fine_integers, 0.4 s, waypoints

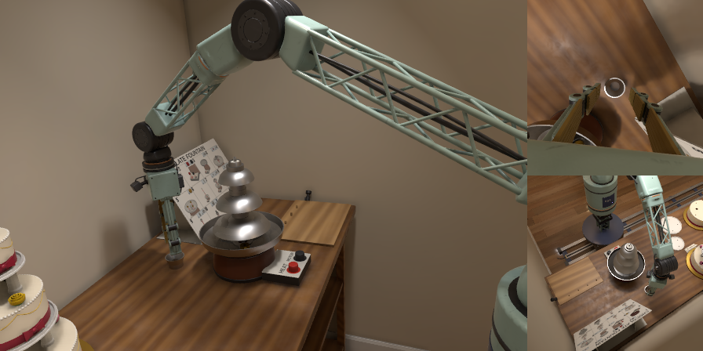R 987 -193 87, 0 0 -100, 70 -71 0, 74. Camera 286 708 665, 37 -87 -33, -93 -36 -7
98687,-19301,8706,29036,11918,-84,7384

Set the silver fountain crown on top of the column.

98676,-19312,4598,28979,12056,7,7381
